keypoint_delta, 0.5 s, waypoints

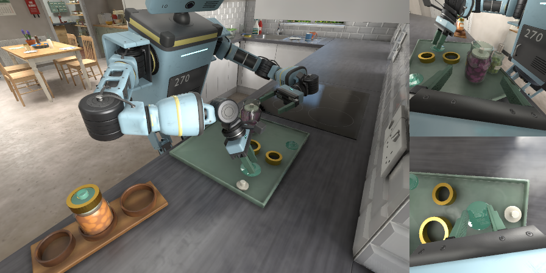R 144 438 466, 47 87 -15, -34 2 -94, 42. L 274 369 758, -88 27 -39, -41 -1 91, 110. Base. Camera 1381, -1 57 82, 100 2 0

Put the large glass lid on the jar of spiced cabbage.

R500500500495501489503500511 L500500500 B500500500
